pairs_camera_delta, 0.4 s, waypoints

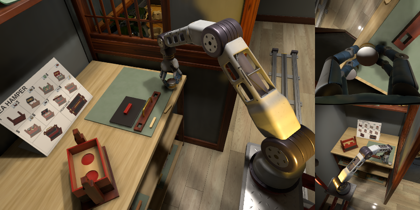R 80 -135 1215, 13 75 65, -95 28 -13, 37, tips 19 -27 146, 18 26 146, -18 27 146, -18 -27 146. Base. Camera 856, -10 -68 -72

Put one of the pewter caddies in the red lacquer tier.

position x=-79 y=+49 z=-120 rotation rx=-0.2 ry=-0.8 rz=-0.8 grip=-15 thumb thumb_x=+0 thumb_y=+8 thumb_z=-2 index index_x=+0 index_y=-13 index_z=-3 middle middle_x=+0 middle_y=-13 middle_z=-3 ring ring_x=+0 ring_y=+12 ring_z=-3 | base forward=+0 left=+0 turn_left=+0.0
